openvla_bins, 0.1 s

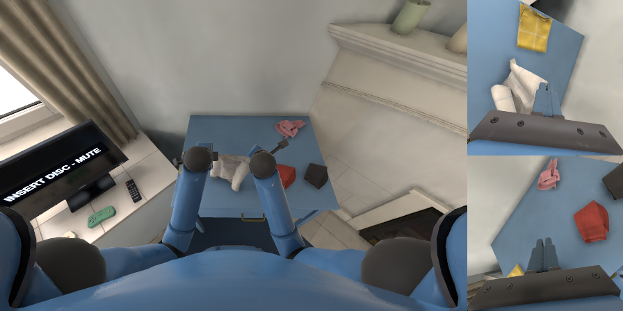R 113 -6 708, 14 -15 98, 74 67 0, 5. L -101 -4 702, 0 -6 100, 0 -100 -6, 2. Base. Head 0 56. Camera 988, 0 -56 -83

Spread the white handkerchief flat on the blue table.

128 127 139 125 125 133 1 128 127 138 122 128 128 0 128 128 128 128 128
